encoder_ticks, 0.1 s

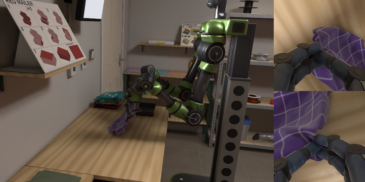R joints -33 17 111 20 -88 141, 511 92 153, 19 0 -98, -25 -97 -5, 0, tips 0 -8 144, 12 2 146, -12 1 146. L joints 22 5 128 34 -94 140, 507 315 162, 19 1 -98, 84 -52 16, 0, tips 0 3 144, 12 -6 148, -12 0 144. Torso joints 572. Base. Camera 238 1663 678, 16 -95 -27, -98 -18 4
1668,2246,3308,2281,1044,3655,0,0,-8,144,12,2,146,-12,1,146,2295,2110,3503,2435,977,3639,0,0,3,144,12,-6,148,-12,0,144,572,0,0,2048

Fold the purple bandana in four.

1669,2249,3307,2281,1042,3656,0,0,13,133,12,-13,138,-12,-14,138,2294,2114,3503,2434,974,3641,0,0,-17,132,12,15,137,-12,13,137,572,0,0,2048
